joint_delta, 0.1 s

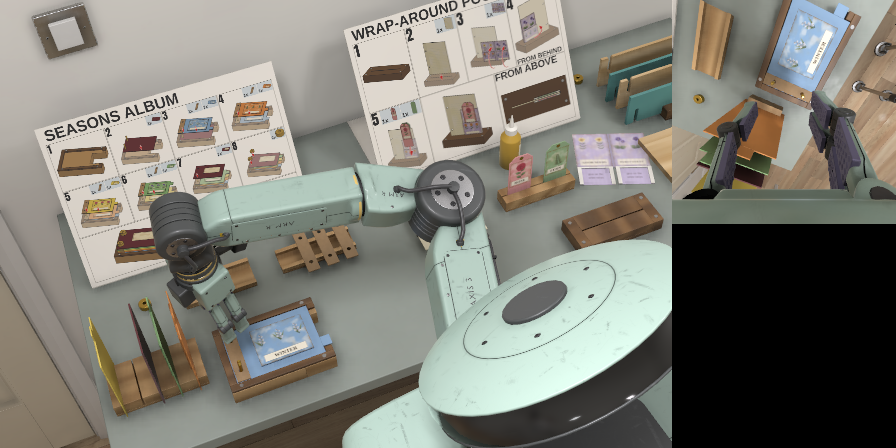R joints 24 108 -78 103 -77 100 151, 658 220 164, 11 -8 -99, -94 -34 -7, 61. Torso joints 618. Base. Camera -224 288 1337, 62 -19 -76, -39 -92 -9

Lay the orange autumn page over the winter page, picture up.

R487519511501492514429465
